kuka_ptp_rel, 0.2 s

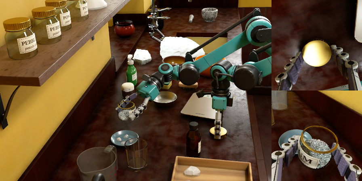R joints 0 45 125 61 56 107, 791 11 82, 55 73 -40, 80 -61 0, 73. L joints -25 10 126 0 90 19, 420 0 21, 0 0 -100, -10 -99 0, 65. Torso joints 75. Camera 449 1218 789, 21 -87 -44, -98 -21 -6

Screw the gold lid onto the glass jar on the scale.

R: PTP_REL {A1 3.29, A2 -4.51, A3 4.00, A4 1.21, A5 3.40, A6 -2.33}
R: GRIP(62.2)
L: GRIP(55.5)
